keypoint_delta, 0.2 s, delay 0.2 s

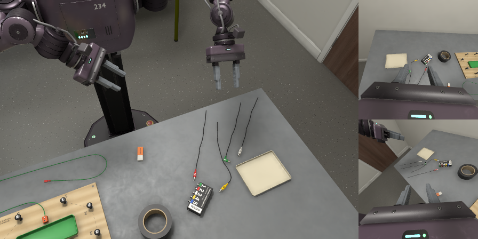R -165 631 569, 75 67 -1, -24 26 -94, 40. L 172 649 577, 12 68 -72, -97 -8 -23, 50. Camera 1013, 3 83 56, 100 -3 0

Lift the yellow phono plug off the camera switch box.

R489574471492514425470501456 L532579451476504516437498480
